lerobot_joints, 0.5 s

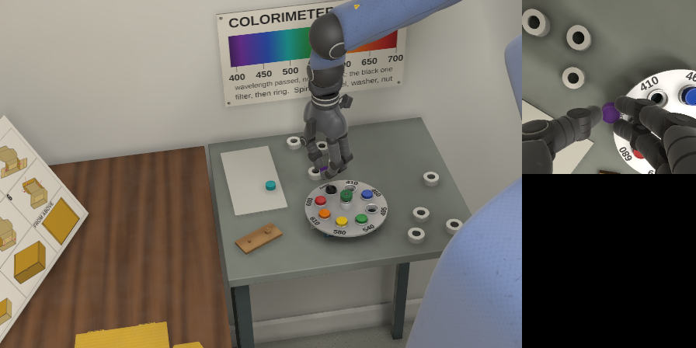R joints 114 22 -119 106 -65 15 -22, 742 -54 87, 2 0 -100, -97 -23 -2, 12, tips 0 -19 177, 15 16 178, -15 16 178. Torso joints 650. Camera -438 681 1226, 69 -33 -64, -47 -88 -5
{"j1.pos": 114.1, "j2.pos": 22.1, "j3.pos": -119.4, "j4.pos": 105.8, "j5.pos": -65.0, "j6.pos": 15.0, "j7.pos": -21.8, "grip.pos": 8, "thumb_x.pos": 0.0, "thumb_y.pos": -19.0, "thumb_z.pos": 176.6, "index_x.pos": 15.2, "index_y.pos": 16.2, "index_z.pos": 178.1, "middle_x.pos": -15.2, "middle_y.pos": 15.8, "middle_z.pos": 177.9, "t1.pos": 650.2}

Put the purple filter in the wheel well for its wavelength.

{"j1.pos": 115.0, "j2.pos": 26.1, "j3.pos": -120.1, "j4.pos": 114.6, "j5.pos": -64.4, "j6.pos": 12.4, "j7.pos": -22.4, "grip.pos": 0, "thumb_x.pos": 0.0, "thumb_y.pos": -11.4, "thumb_z.pos": 174.0, "index_x.pos": 15.2, "index_y.pos": 10.1, "index_z.pos": 176.1, "middle_x.pos": -15.2, "middle_y.pos": 11.4, "middle_z.pos": 176.2, "t1.pos": 651.5}
